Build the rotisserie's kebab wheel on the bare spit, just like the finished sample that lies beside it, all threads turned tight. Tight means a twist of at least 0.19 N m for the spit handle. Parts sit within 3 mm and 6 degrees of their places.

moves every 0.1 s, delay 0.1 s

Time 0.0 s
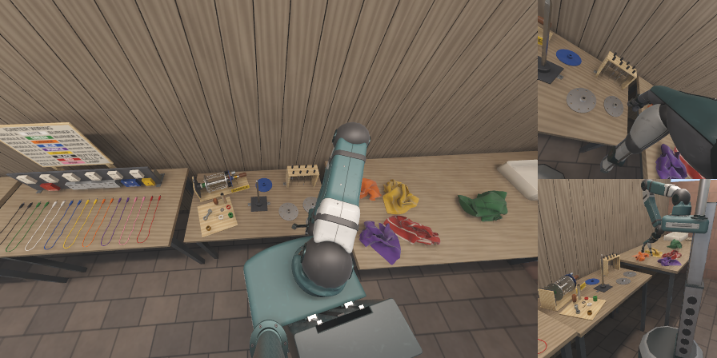C555 R551722336500600500533500595096t515488623i521606624m504606625e559591347

hold
R500501500
R500505500e500505500
R500509500e500509500
R500513500e500513500
R500517500e500517500
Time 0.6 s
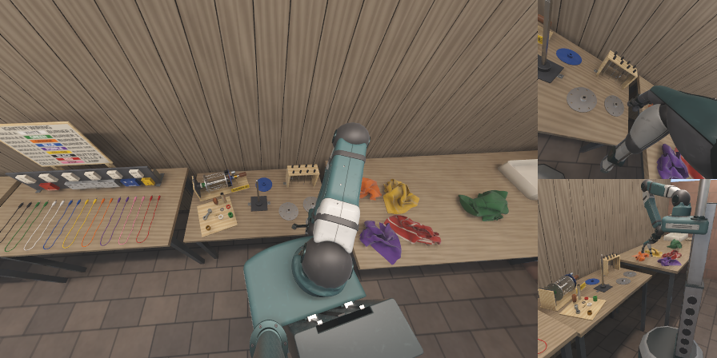C555 R551722336500600500533500595096t515488623i521606624m504606625e559591348

R500522500e500522501
R500525500e501526501
R500524500e500524501
R500521500e500522500
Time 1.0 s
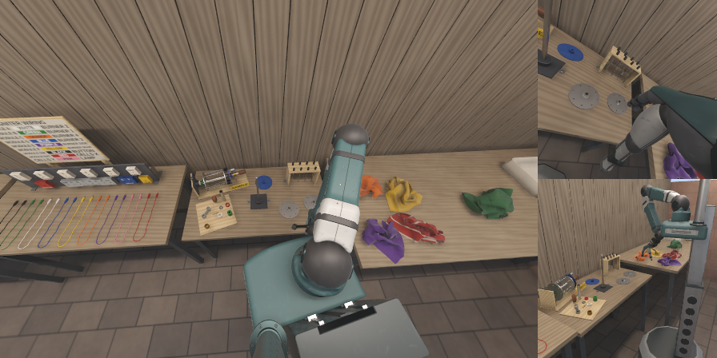C555 R551723336500600500533500595096t515488623i521606624m504606625e559593348

R500520500e500520500
R500520500e500520500
R500519500e500519500
R500518500e500518500
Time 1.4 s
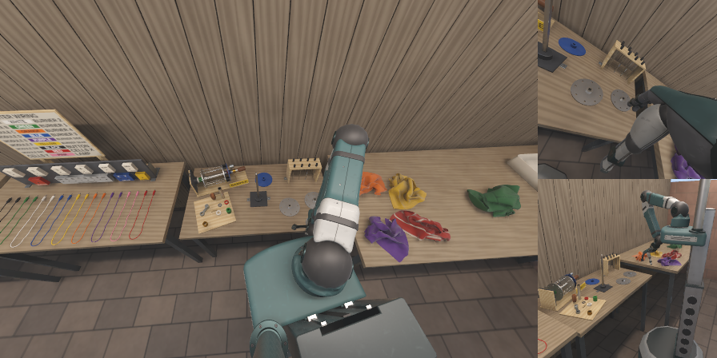C555 R551723336500600500532500595096t515488623i521606624m504606625e559593348

R500518500e500518500
R500518500e500518500
R500518500e500518500
R500518500e500518500
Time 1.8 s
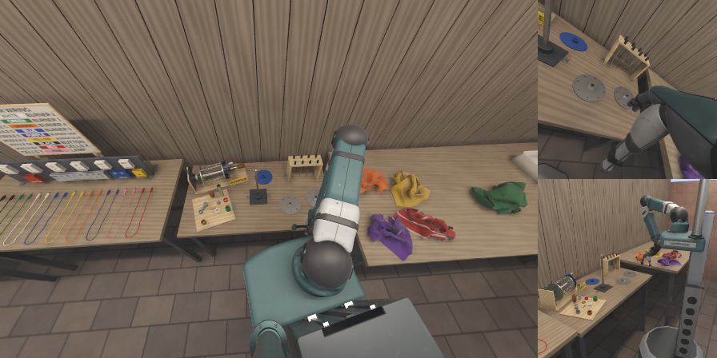C555 R551724336500600500532500595096t515488623i521606624m504606625e559593348

R500518500e500518500
R500518500e500518500
R500518500e500518500
R500518500e500518500
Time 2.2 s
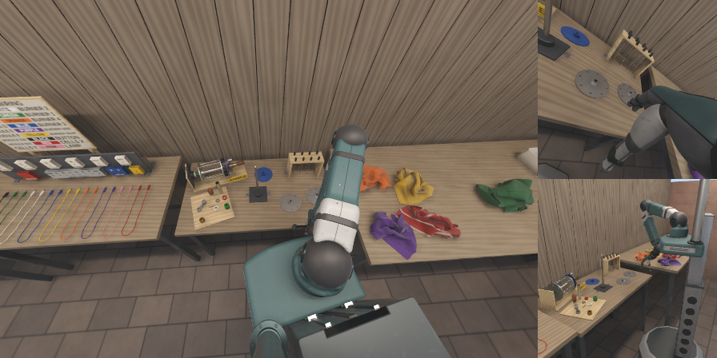C555 R551724336500600500532500595096t515488623i521606624m504606625e559593348

R500518500e500518500
R500517500e500517499
R500520500e500519500
R500522500e500522500
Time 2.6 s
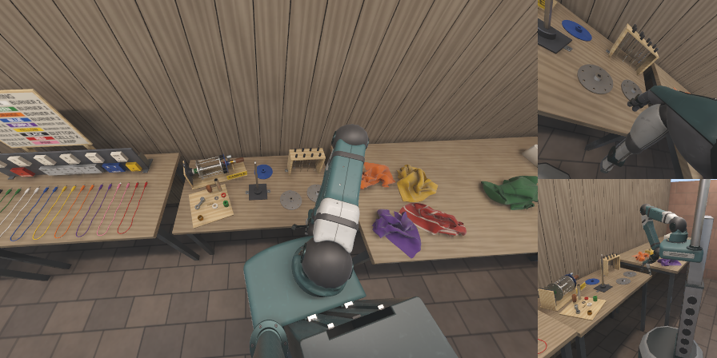C555 R551723336500600500532500595096t515488623i521606624m504606625e559593348

R500521500e500521500
R500520500e500520500
R500519500e500520500
R500518500e500519500
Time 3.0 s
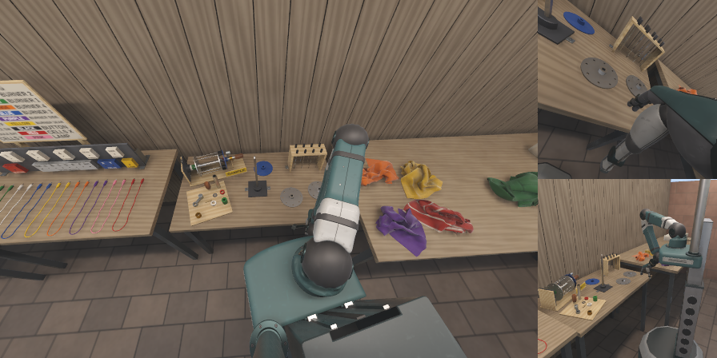C555 R551723336500600500532500595096t515488623i521606624m504606625e559593348

R500518500e500518500
R500516500e500516499
R500513500e500512498
R500508500e500508498
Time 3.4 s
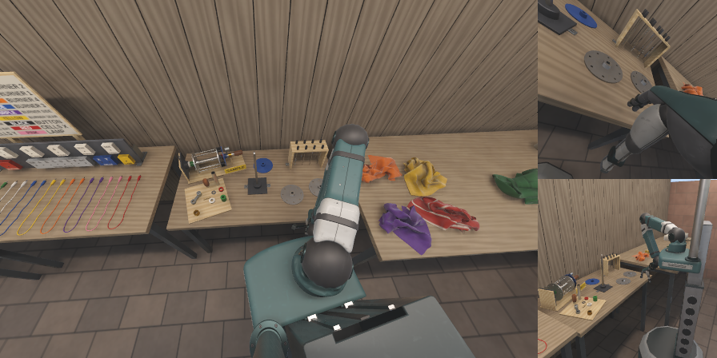C555 R551723336500600500532500595096t515488623i521606624m504606625e559593348

R500504500e500503499
hold
hold
hold
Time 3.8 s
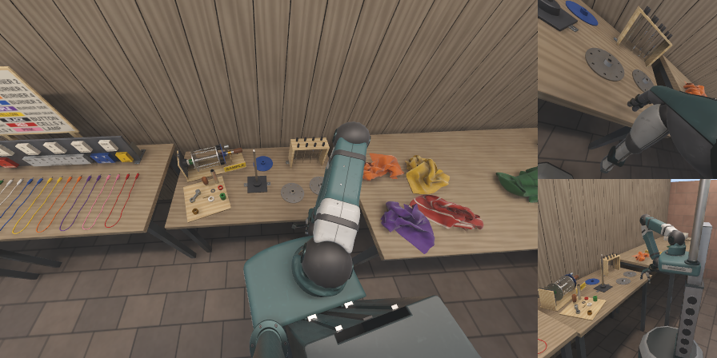C555 R551721336500600500532500595096t515488623i521606624m504606625e558591347

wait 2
Ri498500500m500487500
Ri496500500m500461491
Ri495500500m501444468
Rm502455454
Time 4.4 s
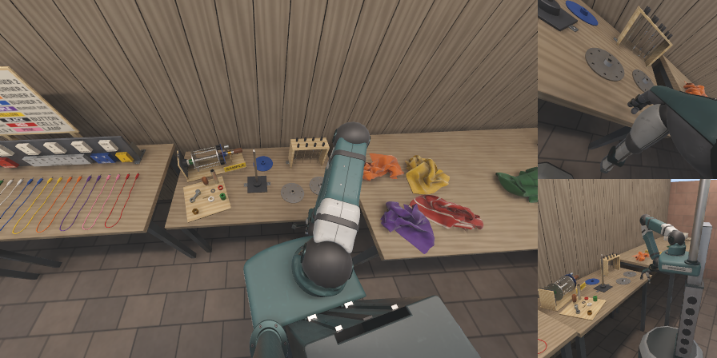C555 R551722336500600500532500595094t515488623i519605624m504589624e559591347

Ri498500500m502478461
hold
Rm500499493
hold
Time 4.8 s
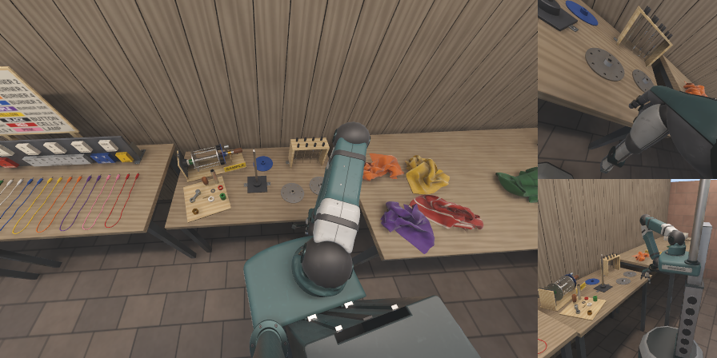C555 R551722336500600500532500595072t515488623i516605624m506544577e559591347

R496499503500499501500t500509501i500491501m500500499
R487497511502497502500t500512501i500489501
R477494519503495503500t500515501i500486501
R466492524504493505500t500512500i500487500
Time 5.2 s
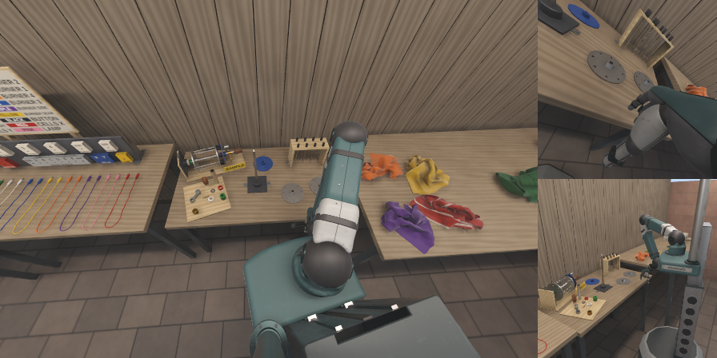C555 R548721339498600501531499595060t515496624i516597625m506544574e555590348

R458492526504492506500t500513500i500487500
R453492525504491507500t500513500i500488500
R451493522504491507500t500507500i500494500m500500499
R450493520503492508500t500501500m500499500
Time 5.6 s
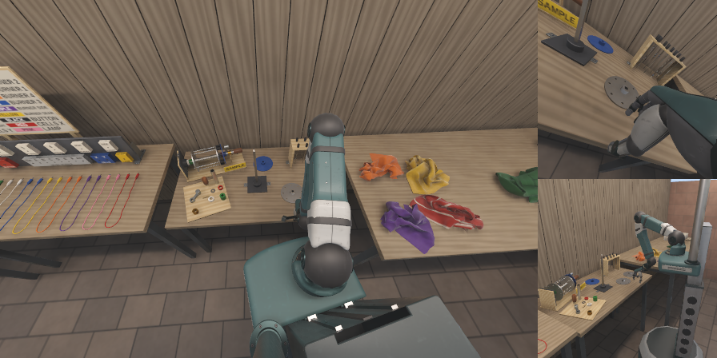C555 R531717350490599506519496598036t515511624i516581625m506544574e536584349

R450493518502493508500i500499500m500499500
R449494517502494508500t500510499i500489499m500500499
R449494516502494509500t500501500i500499500m500501500
R449494516502495509500t500501500
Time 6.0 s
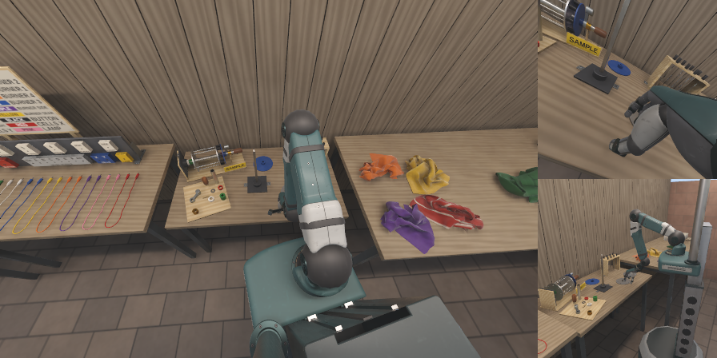C555 R509715358478597508509494599029t515515624i516575625m506543574e518580346

R449495516501496509500m500500501
R448495516500496509500
R449495515500497508500
R449495515500497509500
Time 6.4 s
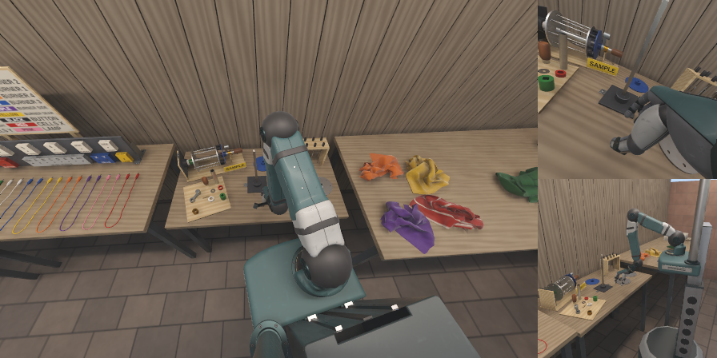C555 R487712365465593507503493600029t515516624i516577625m506544574e504578341

R449496515500498509500
R449498514499499509500
R449500513498499509500
R448502511498499509500
